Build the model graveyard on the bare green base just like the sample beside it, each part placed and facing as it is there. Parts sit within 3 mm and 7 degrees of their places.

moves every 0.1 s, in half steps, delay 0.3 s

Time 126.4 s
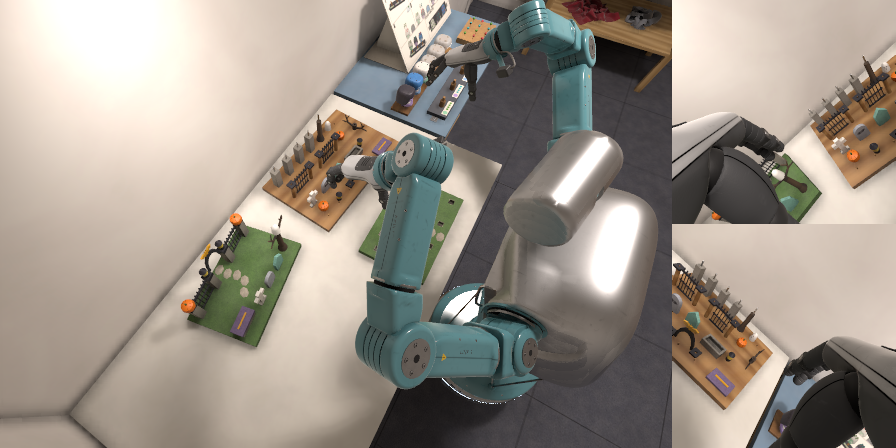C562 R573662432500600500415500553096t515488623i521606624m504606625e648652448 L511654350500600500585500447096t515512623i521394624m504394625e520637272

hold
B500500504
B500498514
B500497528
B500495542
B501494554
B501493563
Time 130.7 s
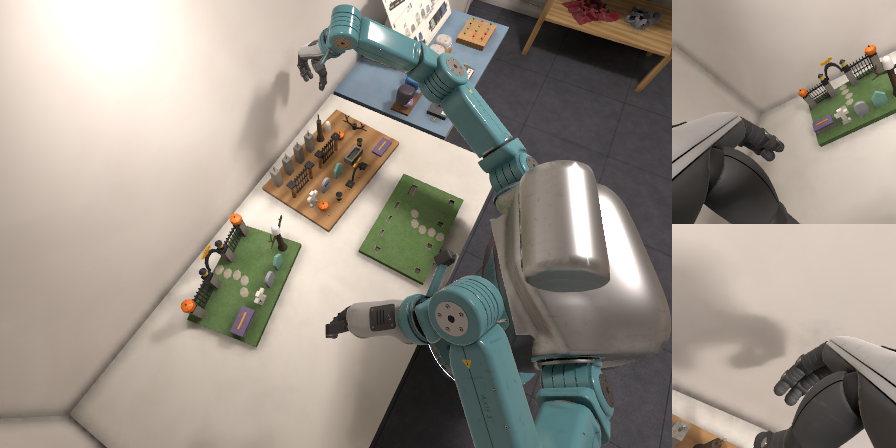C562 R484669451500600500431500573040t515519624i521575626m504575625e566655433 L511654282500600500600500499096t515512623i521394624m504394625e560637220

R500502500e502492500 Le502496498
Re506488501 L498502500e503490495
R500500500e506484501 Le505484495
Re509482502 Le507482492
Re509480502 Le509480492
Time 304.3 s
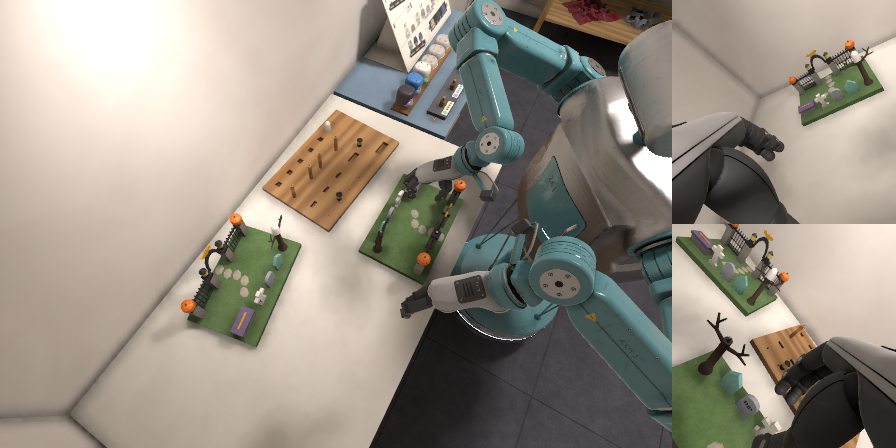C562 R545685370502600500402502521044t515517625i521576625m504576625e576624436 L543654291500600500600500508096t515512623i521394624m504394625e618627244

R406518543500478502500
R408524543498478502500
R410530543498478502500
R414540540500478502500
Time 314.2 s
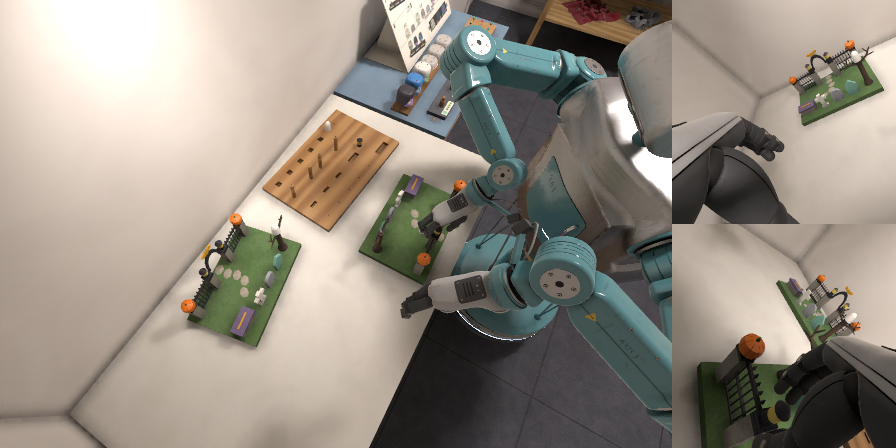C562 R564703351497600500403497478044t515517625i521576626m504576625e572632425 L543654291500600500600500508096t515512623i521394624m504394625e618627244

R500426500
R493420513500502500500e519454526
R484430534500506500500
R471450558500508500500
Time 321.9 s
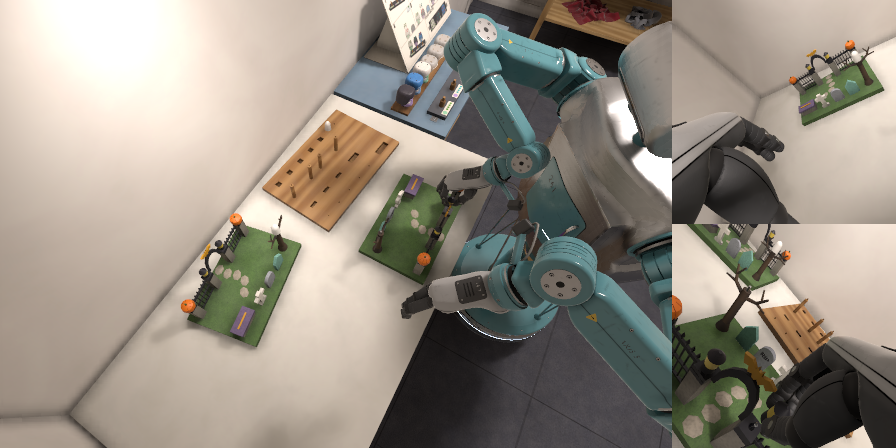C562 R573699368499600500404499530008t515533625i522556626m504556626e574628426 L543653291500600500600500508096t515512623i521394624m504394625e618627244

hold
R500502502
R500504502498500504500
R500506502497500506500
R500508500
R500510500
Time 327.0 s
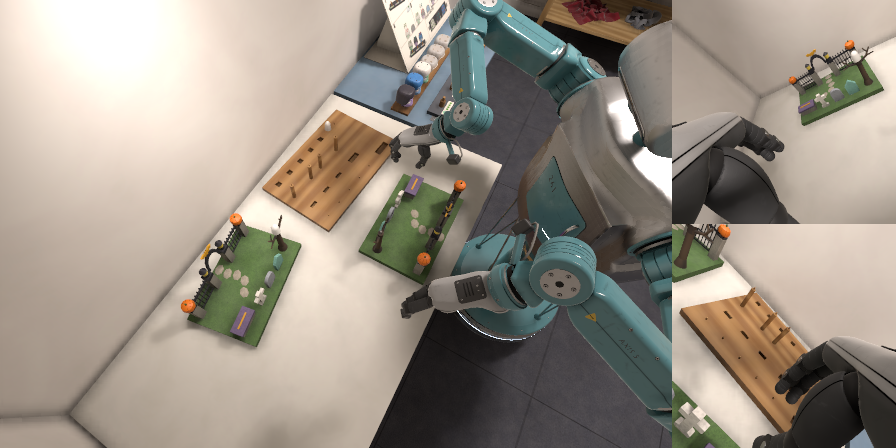C562 R542693403499600500411499545046t515516624i521577625m504577625e583630461 L543654291500600500600500508096t515512623i521394624m504394625e618627244

R427508581502514502500e513514527
R427510581502512502500
R427512581500512500500
R427514583500514500500
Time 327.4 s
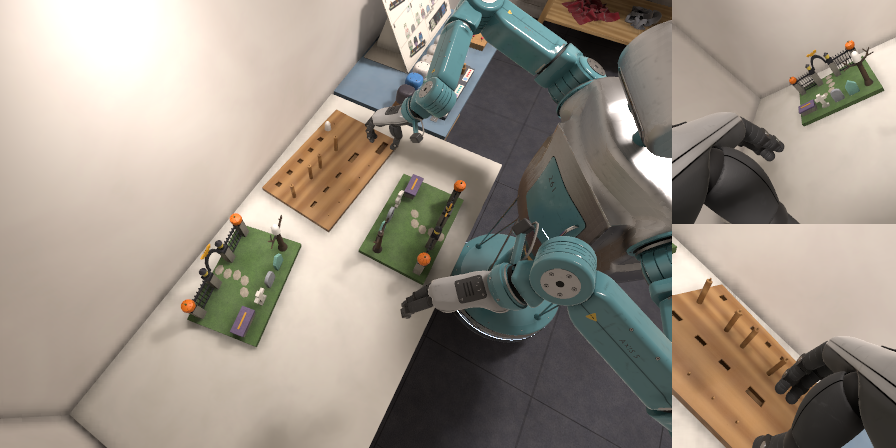C562 R525694423499600500416499555046t515516624i521577625m504577625e587633469 L543654291500600500600500508096t515512623i521394624m504394625e618627244

R427516581500514500500
R429520579500512500500e489516491
R429526577502512502500e484518484
R430532575502512502500e477526477
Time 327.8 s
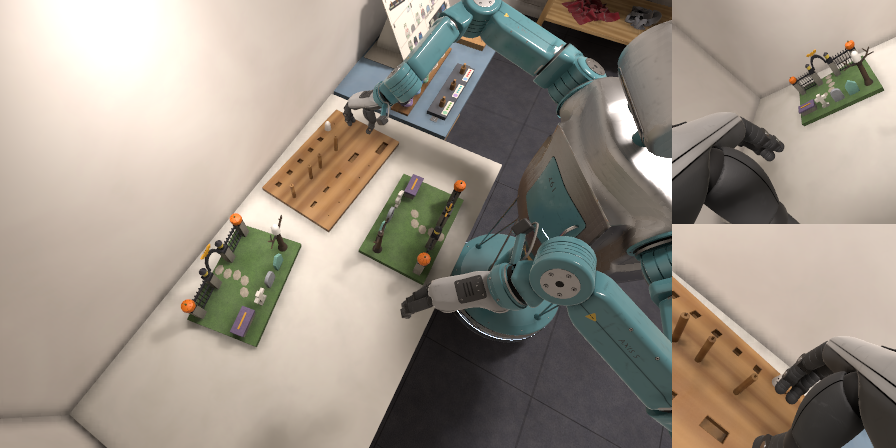C562 R510697440500600500422500563046t515516624i521577625m504577625e587637470 L543653291500600500600500508096t515512623i521394624m504394625e618627244

R436542570500512500500e474530471
R443552561500510500500
R454562550500510502500
R468564534500508502500
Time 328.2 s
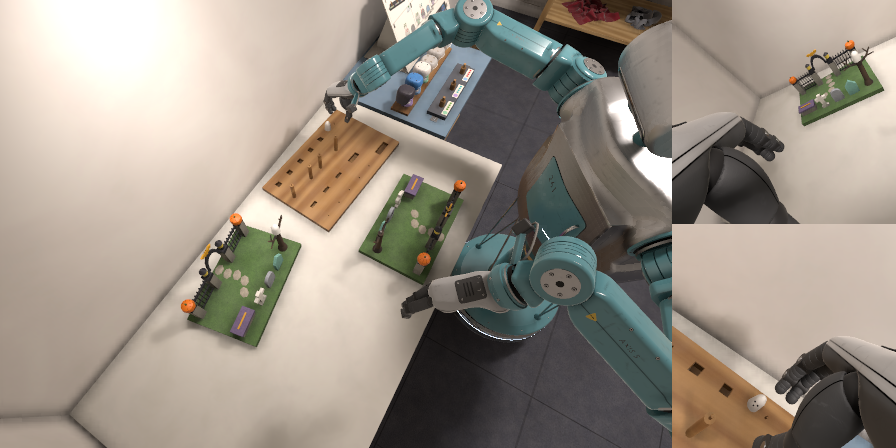C562 R496704456501600500428500569046t515516624i521577625m504577625e582642466 L543654291500600500600500508096t515512623i521394624m504394625e618627244

R482554516
R492536503500502502500
R498516498
hold
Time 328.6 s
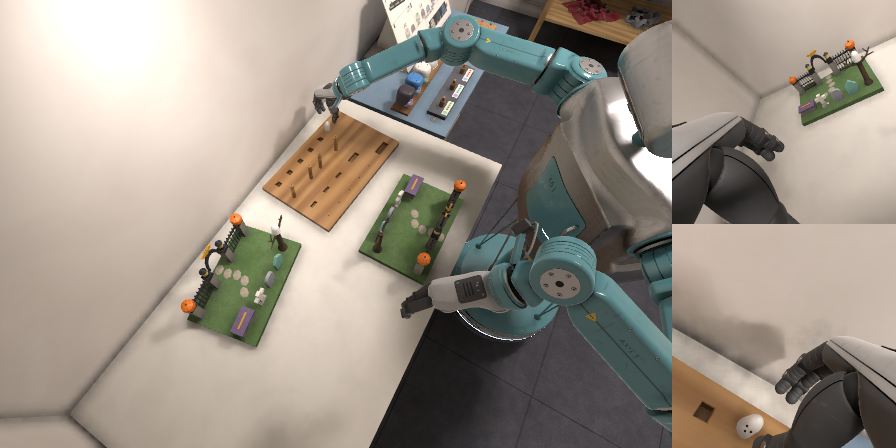C562 R490715463501600500431500572046t515516624i521577625m504577625e578651459 L543654291500600500600500508096t515512623i521394624m504394625e618627244

hold
R500516498t501504500i500497500m500497500
R502530498500498498500t501507500i500495500m500495500
R502536498i500495500m500495500
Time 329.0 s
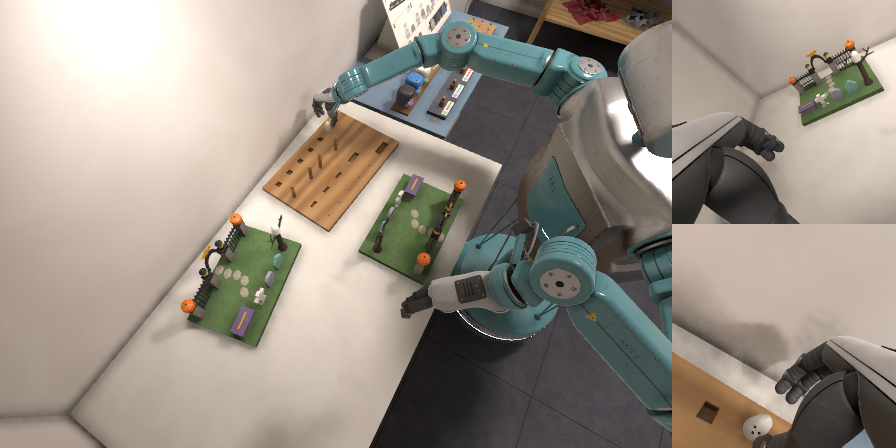C562 R490717462500600500431500572046t515517624i521577625m504577625e577652459 L543653291500600500600500508096t515512623i521394624m504394625e618627244

R500532500500498500500t500505500i500495500m500495500
R500524500t500504500i500495500m500495500
R500514500t500504500i500495500m500495500
Rt500504500i500494500m500495500
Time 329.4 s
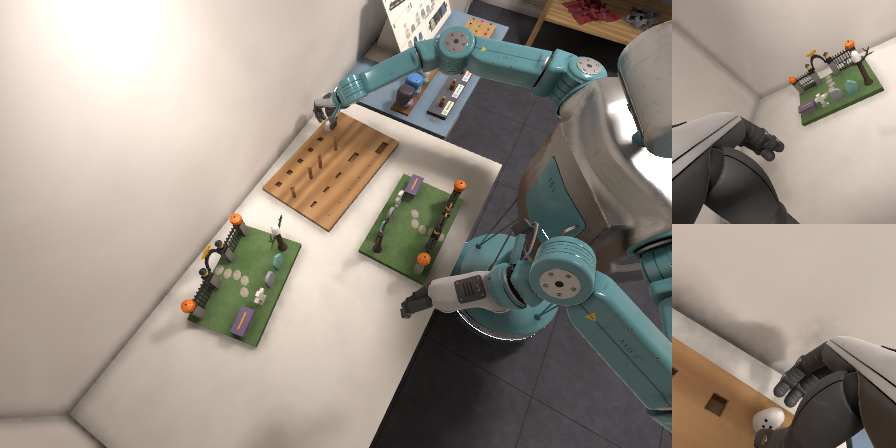C562 R490725462501600500430500572032t515524624i521571626m504570625e577656458 L543654291500600500600500508096t515512623i521394624m504394625e618627244

Rt500504500i500494500m500495500
Rt500504500i500494500m500495500
Rt500504500i500494500m500495500
Rt499504500i500494500m500495500
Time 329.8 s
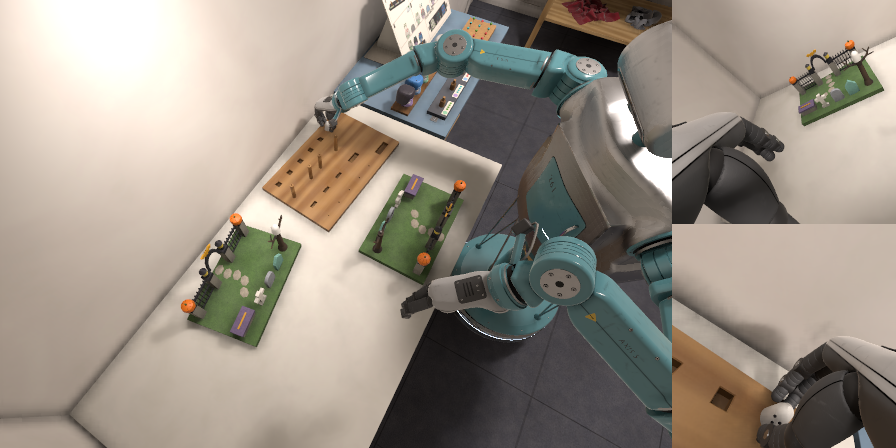C562 R490726462500600500430500572020t516528624i521563626m504564625e577657458 L543653291500600500600500508096t515512623i521394624m504394625e618627244

Rt499500500i500499500m500495500
Rt500502499i500497499m500499499
Rt501507498i500495498m500499499
Rt501510498i500494498
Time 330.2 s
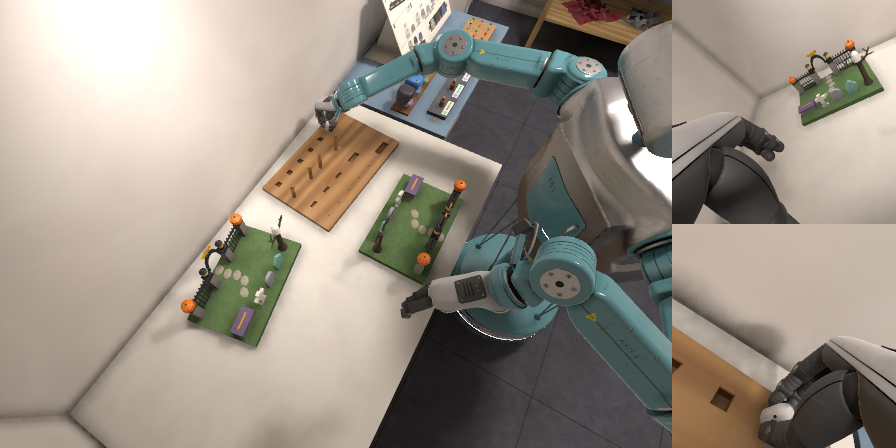C562 R490726462500600500430500572016t515529625i521560626m504560626e577657458 L543653291500600500600500508096t515512623i521394624m504394625e618627244

Rt501509498m500498499
hold
hold
R500482498
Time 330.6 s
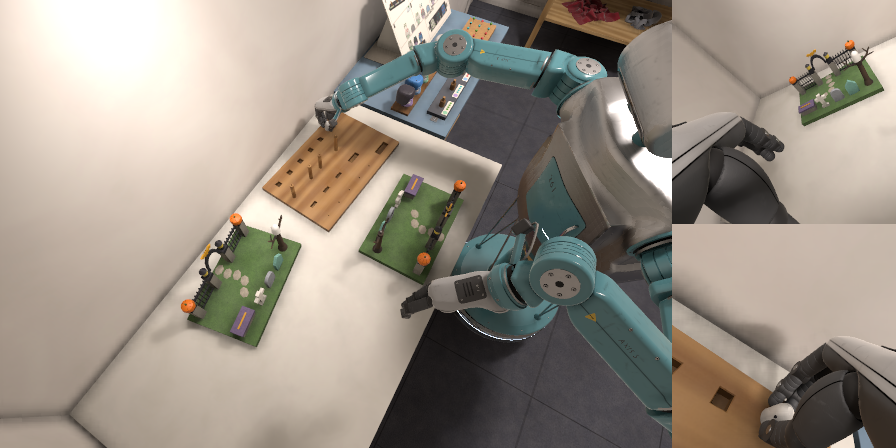C562 R490726462500600500430500572014t515531625i521559626m504560625e577657458 L543654291500600500600500508096t515512623i521394624m504394625e618627244

R502462496500498500500
R503438490500496500500e508460513
R506424479500492500500t501508498m501497499e510450515
R512422462500490500500
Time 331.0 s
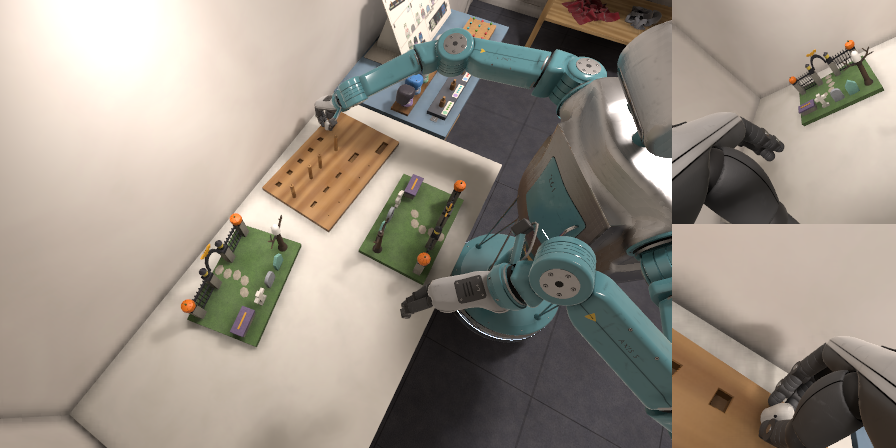C562 R490722462500600500430500571014t515531624i521559626m504560625e577655459 L543654291500600500600500508096t515512623i521394624m504394625e618627244

R516430448500490500500t501509498
R520436433500490500500i500494498
R525442421498488498500
R527450408498488498500t501510497e501466490
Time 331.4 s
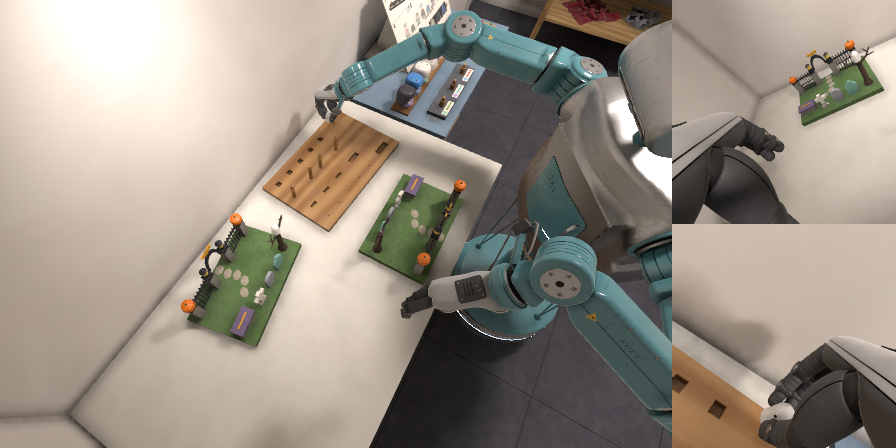C562 R492707455500600501425499567014t516531625i521559626m504560625e580645462 L543653291500600500600500508096t515512623i521394624m504394625e618627244

R531458402500486498500e498464482
R532466397500486500500
R532472397500486500500
R532476397500486498500
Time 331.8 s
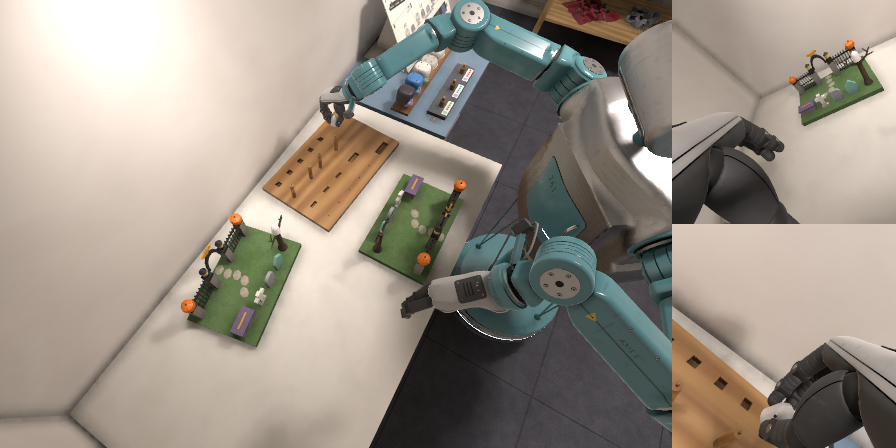C562 R498696436500600500420500560013t516531624i522559626m504560625e580638460 L543654291500600500600500508096t515512623i521394624m504394625e618627244

R532478396500486498500e487480459
R532482394500486500500e487482455
R532486394500486500500e488482453
R532492394498486498500e485486445
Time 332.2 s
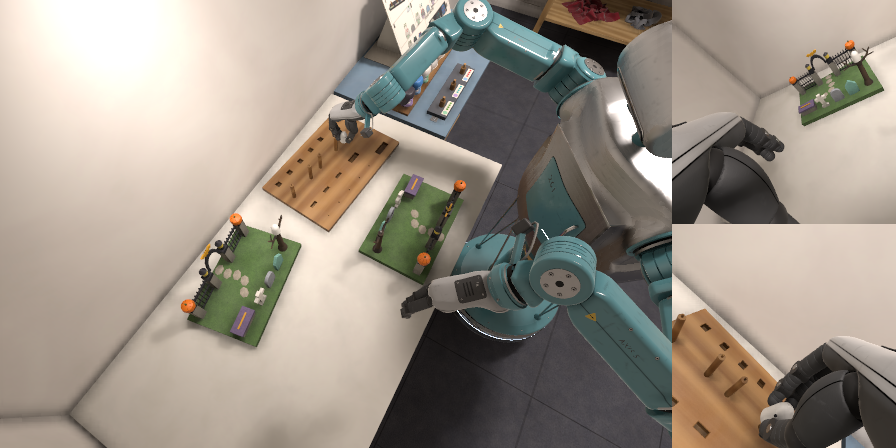C562 R505690415500600500414500551013t516531624i522559626m504560626e578634454 L543653291500600500600500508096t515512623i521394624m504394625e618627244

R532492394500486498500
R534492393500486500500
R534494393498486500500
R534496393498486500500e492494432
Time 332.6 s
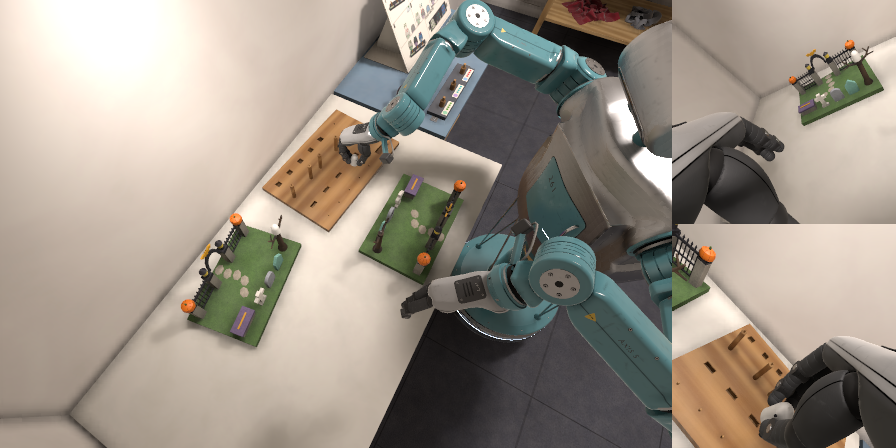C562 R513688389501600501409500541013t516531624i522559626m504560626e575631442 L543654291500600500600500508096t515512623i521394624m504394625e618627244

R534498393500486500500e495494426
R534498393500488500500e499496422
R532502397500488500500
R526514412500490500500
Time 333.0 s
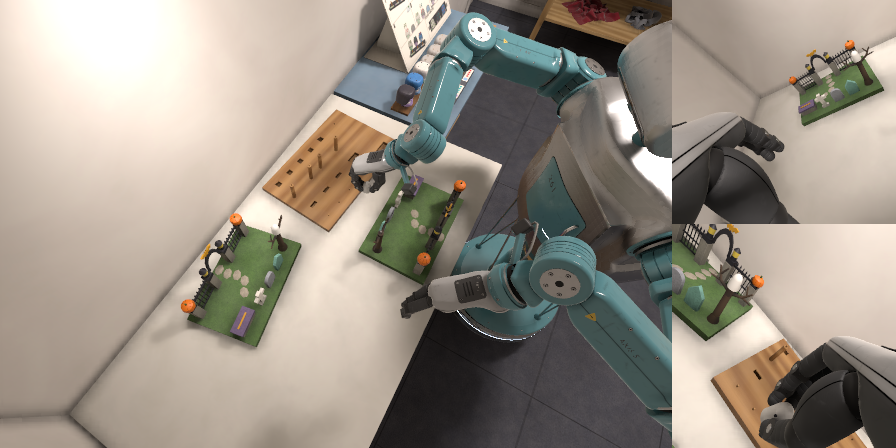C562 R519687369500600500405500532013t516531624i522559626m504560626e573630428 L543654291500600500600500508096t515512623i521394624m504394625e618627244

R520526433498492500500
R510532465
R505534487
R500522500
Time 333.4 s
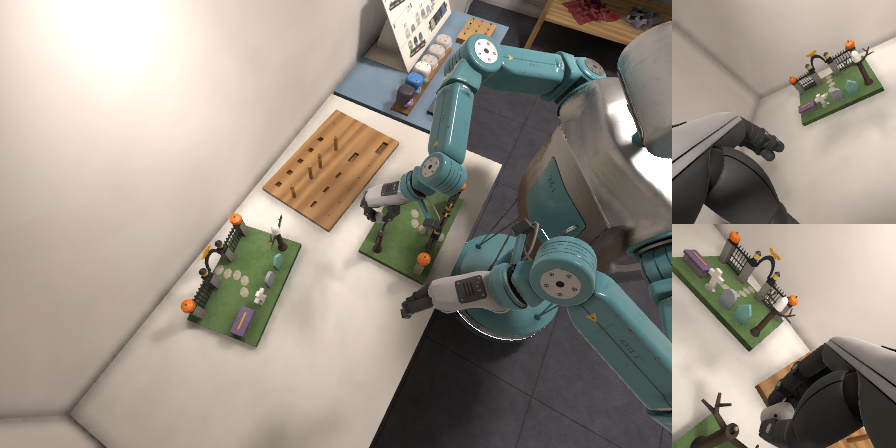C562 R525690351500600500403500526013t516531624i522559626m504560626e573632413 L543653291500600500600500508096t515512623i521394624m504394625e618627244

R500508500t502509498i499493498m500496498
hold
hold
hold
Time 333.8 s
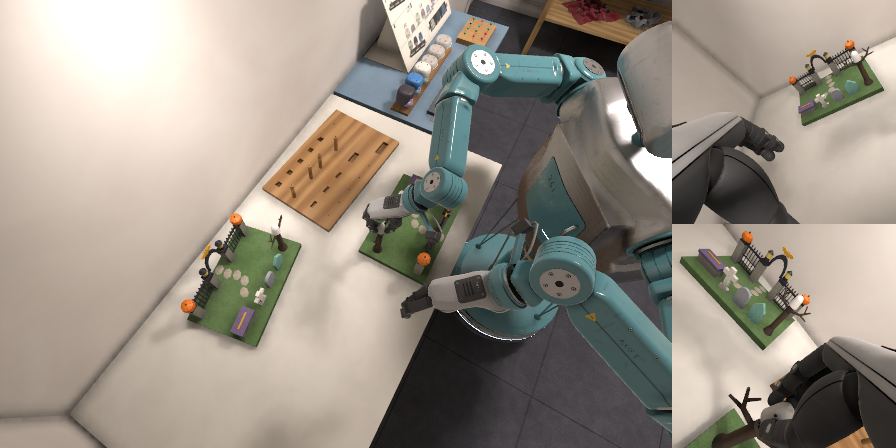C562 R525694349500600500403500525013t516531624i522559626m504560625e573635412 L543654291500600500600500508096t515512623i521394624m504394625e618627244

R502502502502500504500
R504506502503500508500
R504508502
R502510500
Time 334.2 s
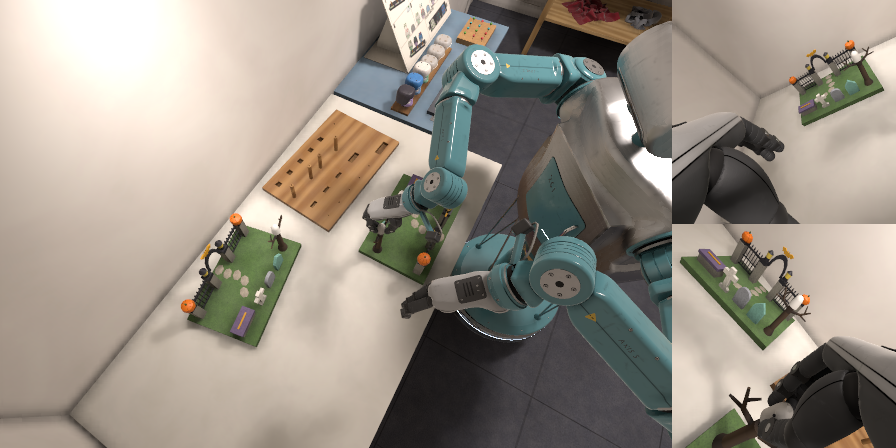C562 R525694349499600500403499525013t517531625i522559626m504559625e573635412 L543654291500600500600500508096t515512623i521394624m504394625e618627244

R500512500
R500510500
R500510500e502498496
R500510500
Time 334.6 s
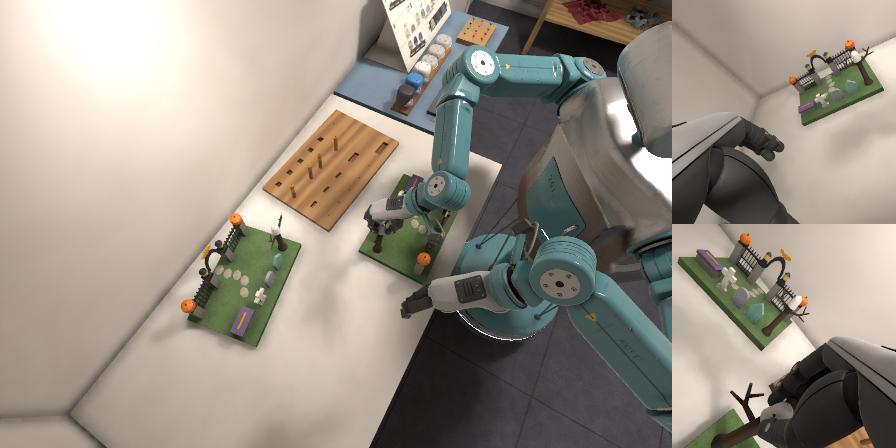C562 R526697349497600501403497525013t517531625i522559626m504559625e572635412 L543654291500600500600500508096t515512623i521394624m504394625e618627244

R500510500
R500512500
hold
hold
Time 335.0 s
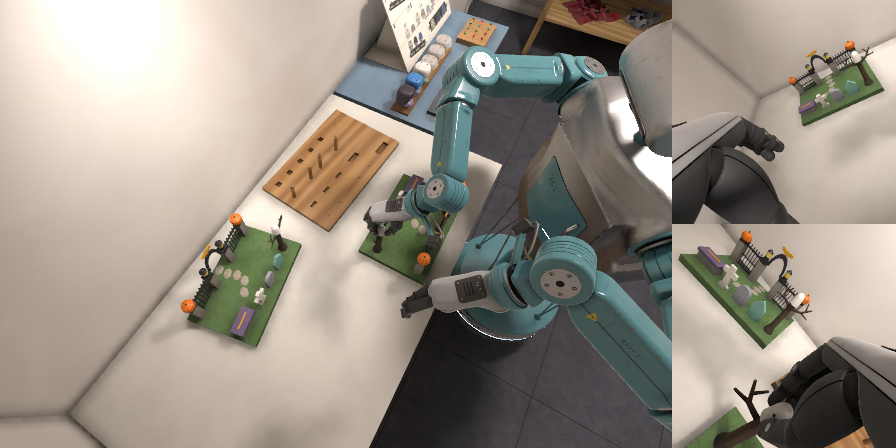C562 R526699349497600501403497525013t517531625i522559626m504559625e573636412 L543654291500600500600500508096t515512623i521394624m504394625e618626244

Rt500507498i499495498m500498499
Rt500503500i500498500m500499500
Rt500499500i500501500m500501500
Rt500499500i500501500m500501500
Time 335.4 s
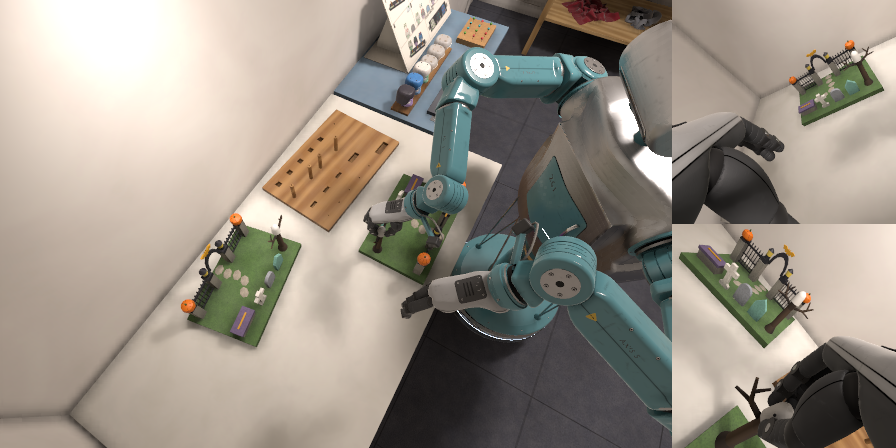C562 R526699349497600501403497525014t517531625i521559626m504560625e572636412 L543654291500600500600500508096t515512623i521394624m504394625e618626244

Rt500498500i500502500m500502500
R500500500t500498500i500502500m500503500
Rt500495500i500507500m500506500
Rt499490500i500512500m500511500
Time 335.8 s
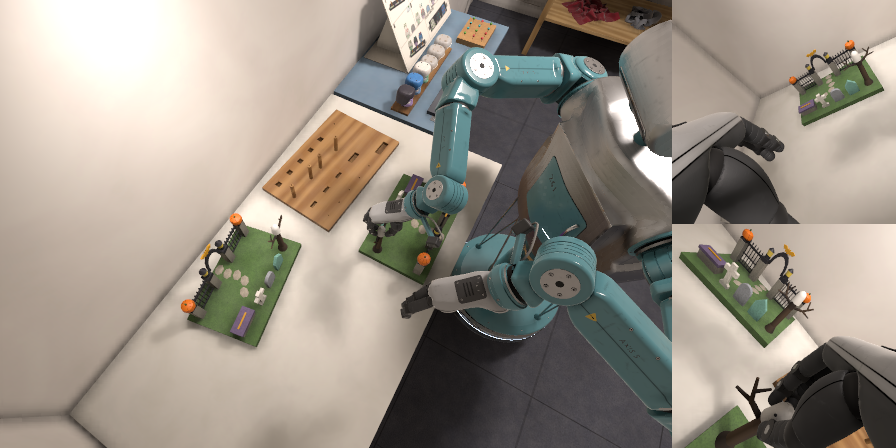C562 R526699349497600501403497525018t516528625i522561626m504562625e572636412 L543654291500600500600500508096t515512623i521394624m504394625e618627244

Rt499486499i500516499m500515500
Rt499487499i500514499m500514500
Rt500493500
Rt500497500
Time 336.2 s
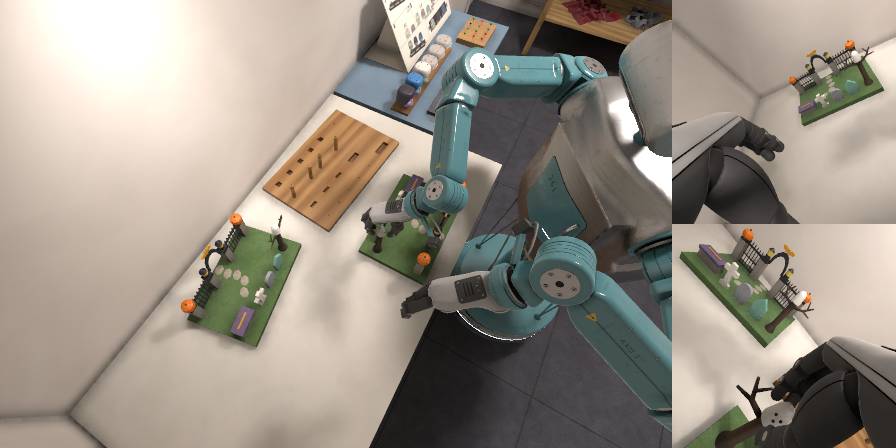C562 R526699349497600501403497525044t515517624i522576625m504576625e572636412 L543653291500600500600500508096t515512623i521394624m504394625e618626244

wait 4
R500498500
R500496500
R500490500
R500478500
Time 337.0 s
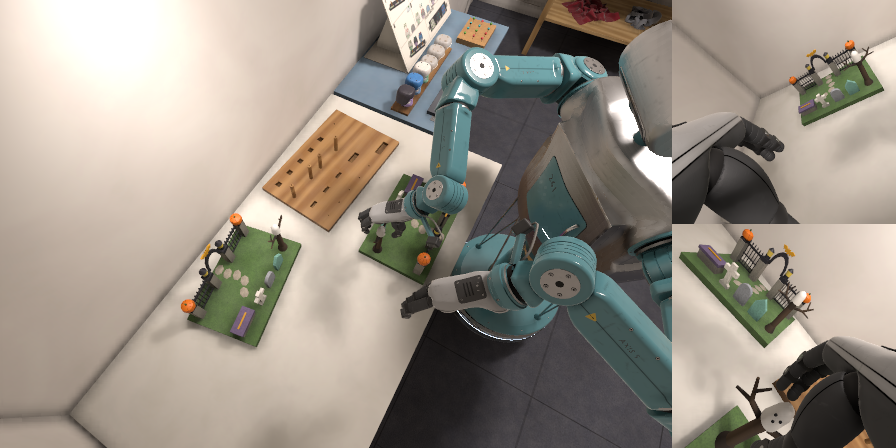C562 R526699349497600501403497525055t515512624i522582625m504581625e572636412 L543654291500600500600500508096t515512623i521394624m504394625e618626244

R500460500
R504436503500498500500
R513418509502496500500
R526412517500492498500e516446530 Le500500500
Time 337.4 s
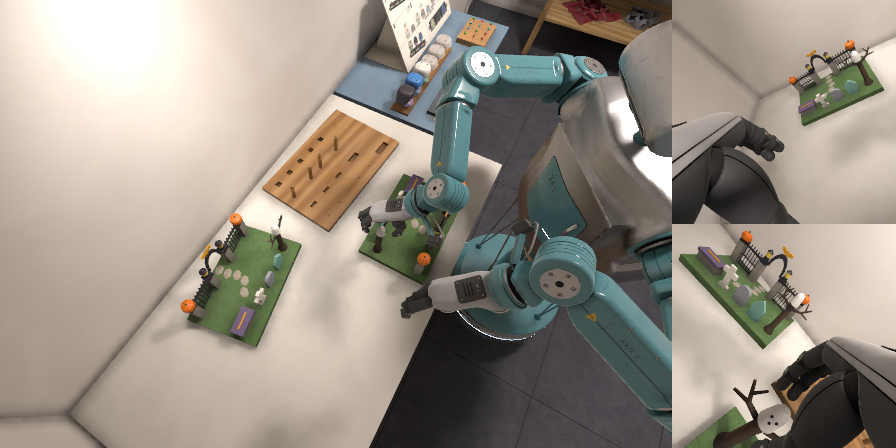C562 R526696349497600501403497525055t515512624i522582625m504582625e573634412 L543654291500600500600500508096t515512623i521394624m504394625e618626244

R541418525500490498500
R557428538500490498500
R570440546500490498500
R579452553502490498500
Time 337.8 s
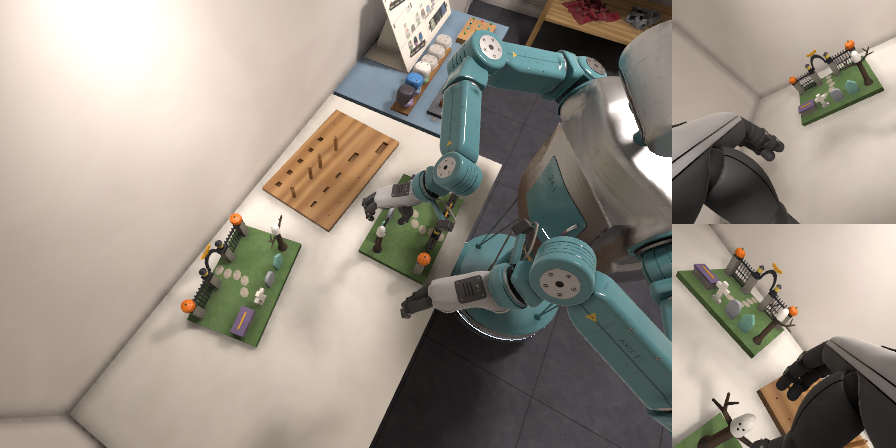C562 R530679352497600501402497521055t515512624i522582625m504582625e576624418 L543654291500600500600500508096t515512623i521394624m504394625e618627244

R585464556502488498500e525466572
R589474558500488496500e529470571
R592480560500490496500
R592488560502490496500
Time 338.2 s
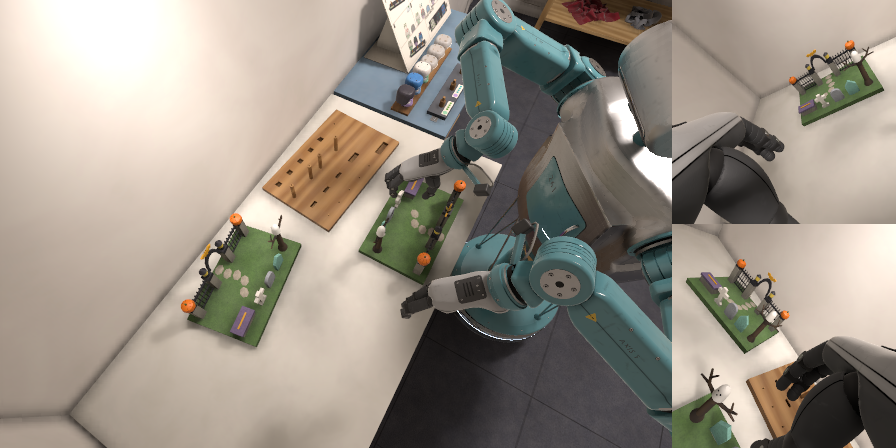C562 R545667362497600501401497513055t515512624i522582625m504582625e580616433 L543653291500600500600500508096t515512623i521394624m504394625e618626244

R592492560502488498500
R587500558502490498500
R581506553502492496500
R557516538500494496500
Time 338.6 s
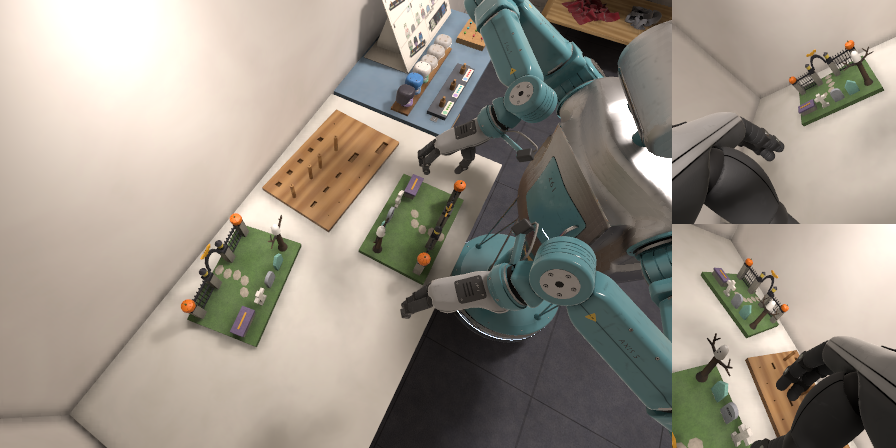C562 R566663376498600500400498504055t515512624i522582625m504582625e586612448 L543654291500600500600500508096t515512623i521394624m504394625e618627244

R533524520
R513518509502498498500
hold
hold
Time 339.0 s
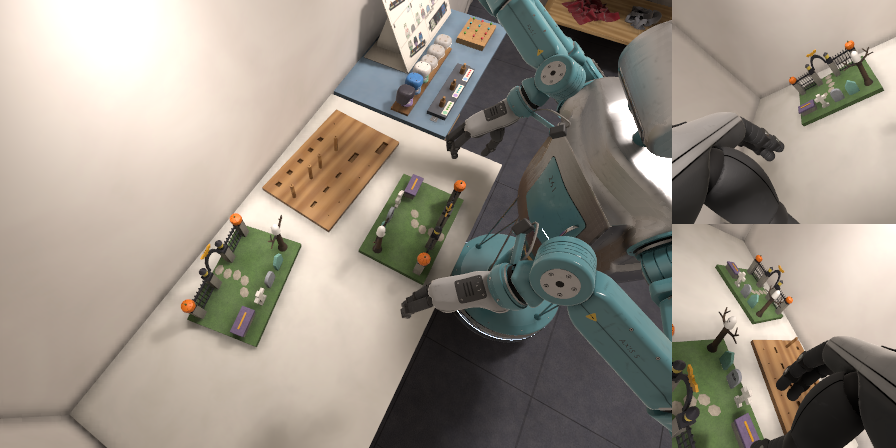C562 R578665384499600500400499499055t515512624i522582625m504582625e589613456 L544653291500600500600500508096t515512623i521394624m504394625e618627244

hold
R485502490500502500500t500505500i500495500m500495500e497496490
R465502476500506500500e489496479
R441502461500510500500t500503500i500499500m500499500
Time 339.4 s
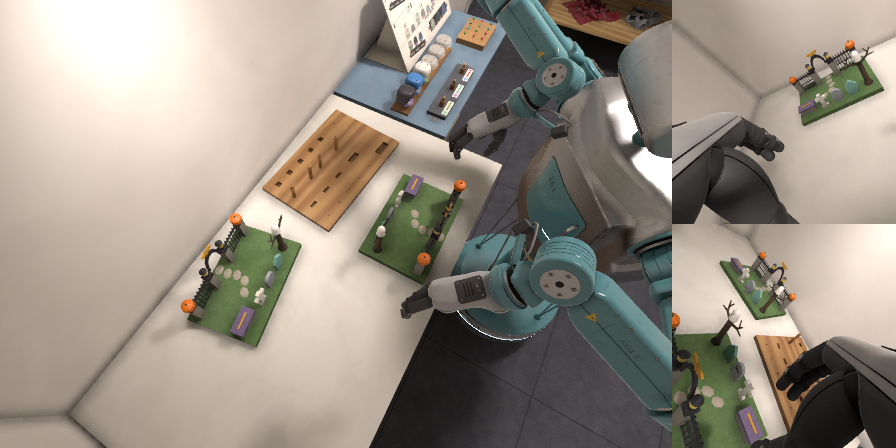C562 R579666384500600501400500499055t515512624i522582625m504582625e589613456 L543653291500600500600500508096t515512623i521394624m504394625e618627244

R424504451498514500500t500507500i499497500m500499500
R413506444498516500500t500501500i499500500
R408508440500518500500t500504500i500497500m500497500
R406512439500518500500t500498500i500500501m500499500e475510424
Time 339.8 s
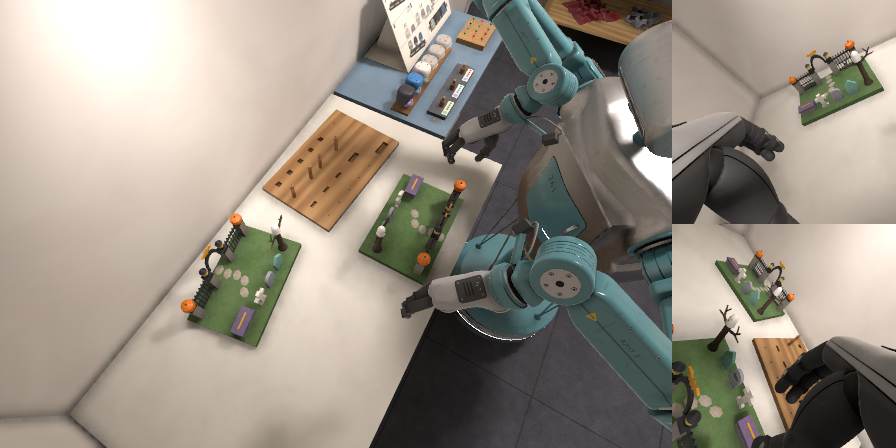C562 R570667378500600501400500504047t515516624i521578625m504578625e585613448 L543654291500600500600500508096t515512623i521394624m504394625e618627244

R406518439498518502500
R409526442498518502500
R411534444498518502500
R417542447498518502500i500500499
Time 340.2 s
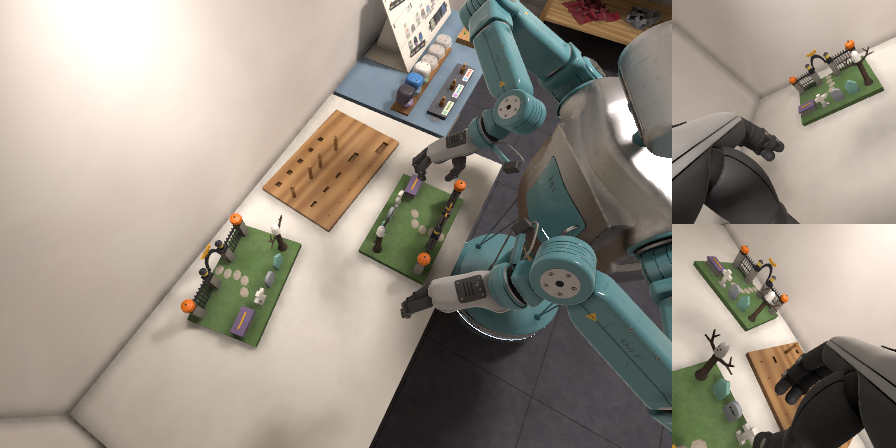C562 R549669364501600501402501518043t515518624i521577626m504576625e580616433 L543654291500600500600500508096t515512623i521394624m504394625e618627244

R428552452500516502500
R445562462498514502500
R458566473498512502500
R476558485498510502500
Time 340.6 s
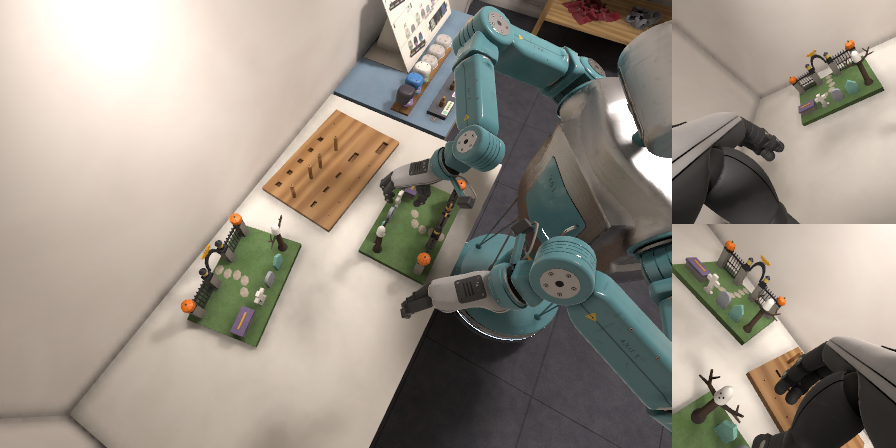C562 R532678354501600501405501531044t515517624i521576625m504576625e575625416 L543653291500600500600500508096t515512623i521394624m504394625e618627244

R489546491500508502500e494534485
R498526496e493528493
Re498510500
hold
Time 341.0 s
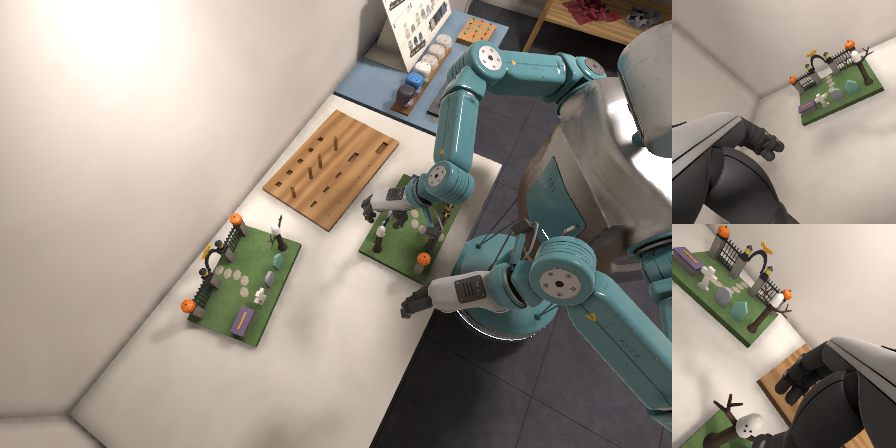C562 R526689350501600500407501537044t515517624i521577625m504576625e574633409 L543654291500600500600500508096t515512623i521394624m504394625e618627244

hold
R500520502498502498500
R498538504496504498500
R498540502496502498500
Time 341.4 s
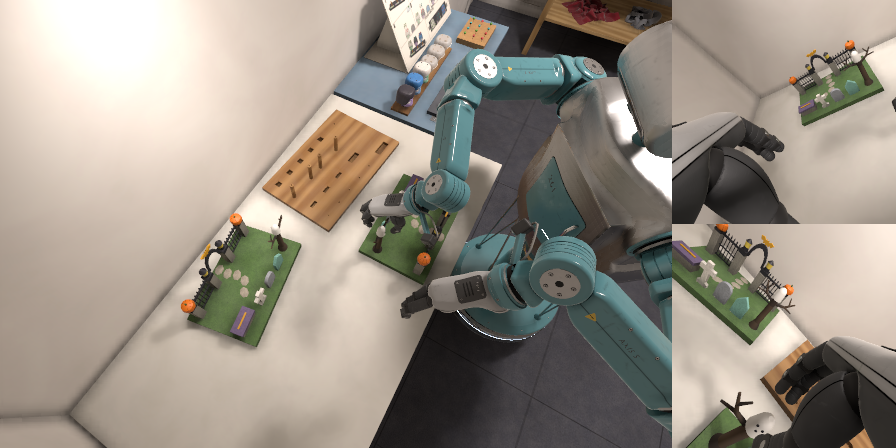C562 R526691349500600500408500538044t515517624i521577625m504576625e573635409 L544653291500600500600500508096t515512623i521394624m504394625e618627244

R500530500
hold
R500506500
hold
